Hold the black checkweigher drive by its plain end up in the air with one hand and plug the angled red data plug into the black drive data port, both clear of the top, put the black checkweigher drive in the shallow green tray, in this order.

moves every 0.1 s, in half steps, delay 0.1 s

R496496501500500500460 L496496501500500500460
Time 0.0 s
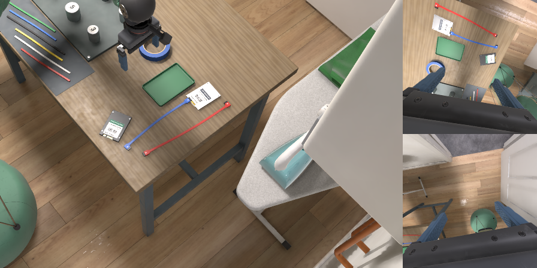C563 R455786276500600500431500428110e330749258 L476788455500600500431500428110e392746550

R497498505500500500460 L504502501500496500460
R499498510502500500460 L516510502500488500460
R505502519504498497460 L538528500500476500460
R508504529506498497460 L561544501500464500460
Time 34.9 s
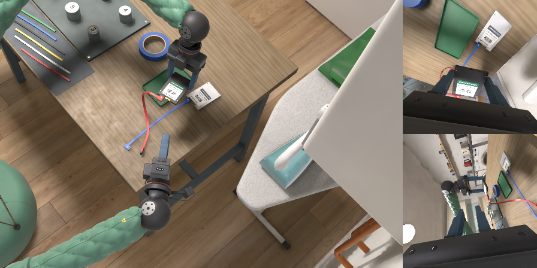C563 R496803397511500599500600500026e376836299 L506825459487596477584499446069e409753544

L488566581502520500500
L489568576502518500500
R496496499 L491566564502514502500
L493560546500510500500
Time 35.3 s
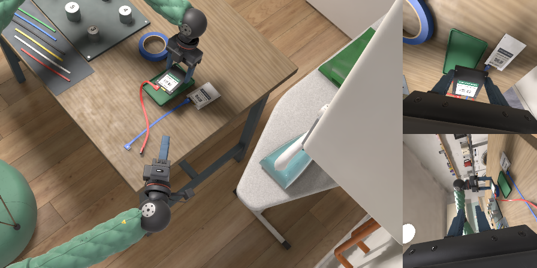C563 R496803397511500599500600500026e376836299 L504840475484597480576499435069e405755547

L494548525500506500500
L496536511
L496522503
L498510500
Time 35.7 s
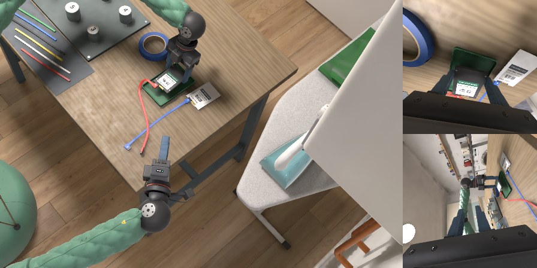C563 R496803397511500599500600500026e375836299 L503851482482597481572500431069e405757548

hold
hold
R496496501
hold
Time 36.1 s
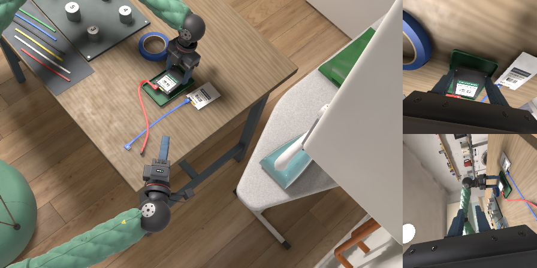C563 R496803397511500599500600500026e375836299 L503853482482597481572500431069e406758548

hold
L496496501
hold
L498500500
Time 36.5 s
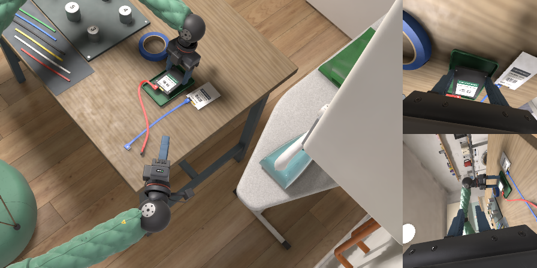C563 R496803397511500599500600500026e375836299 L503853482482597481572500431069e406758548

L498502500
L498508498
L498510498502502500500
L498512500
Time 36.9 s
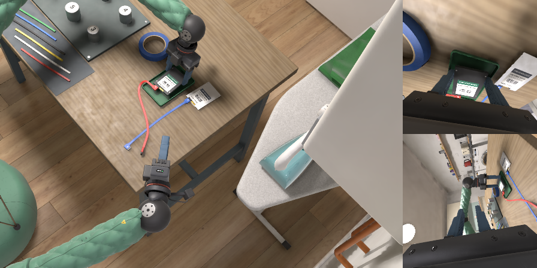C563 R496803397511500599500600500026e375836299 L503855482482597481572500431069e406758548

L498510500
L498506500
hold
L498498500
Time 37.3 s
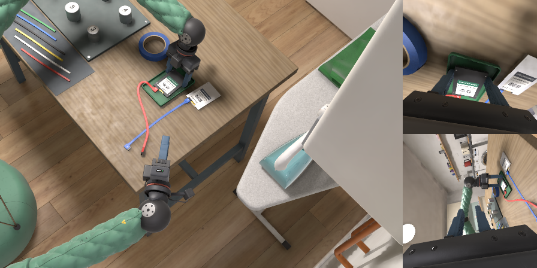C563 R496803397511500599500600500026e376836299 L503857482482597482572501430069e407759548

hold
hold
hold
hold
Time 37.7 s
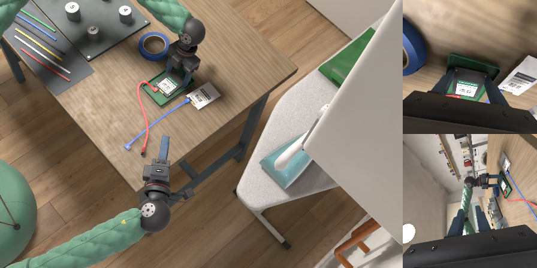C563 R496803397511500599500600500026e375836299 L503858482482597482572500430069e407759548

hold
hold
hold
hold
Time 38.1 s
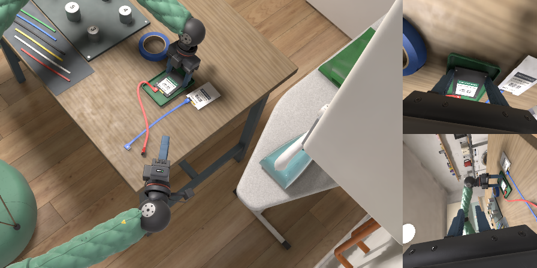C563 R496803397511500599500600500026e375836299 L503858482482597482572500430069e407759548

L498498498500500500510
L498498498500500500506
hold
L496496501
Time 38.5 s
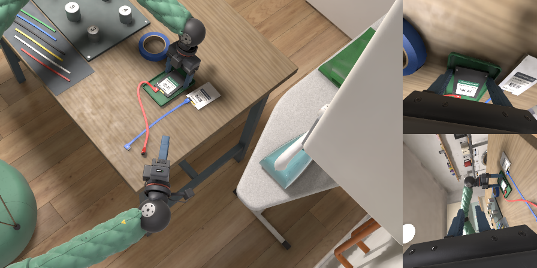C563 R496803397511500599500600500026e375836299 L504858482482597482572500430078e408759548

hold
L496494501
L498488500
L498476500
